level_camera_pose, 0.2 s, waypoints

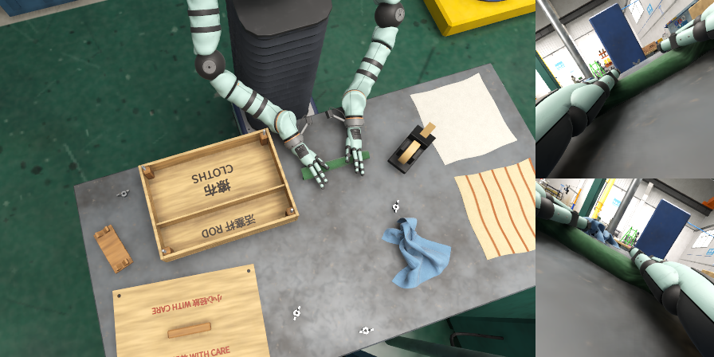R 178 1273 442, 48 81 -33, 25 -49 -84, 24, tips 47 87 63, 22 121 81, 3 127 88. L 278 1273 477, -19 81 -55, -29 49 82, 25, tips 46 -87 63, 22 -121 81, 4 -129 86. Base. Camera 2091, 1 95 31, 100 -1 0
R545818360548581467525451416024t500500500i500500500m500500500 L570818369481581445471549582025t500500500i500500500m500500500 B500500500

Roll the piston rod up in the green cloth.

R545819359548581467525452416024m499501499 L570819368480582446470548583023i500500499m500502502
